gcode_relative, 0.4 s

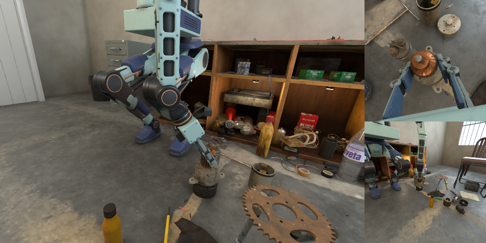R 170 359 153, -43 36 -83, 66 76 -1, 52. Camera 692 529 477, -83 -45 -34, -49 87 5

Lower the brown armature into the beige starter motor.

G91 G1 X-0.2 Y0.1 Z0.0 A-0.1 B0.2 C-0.3 S72.0
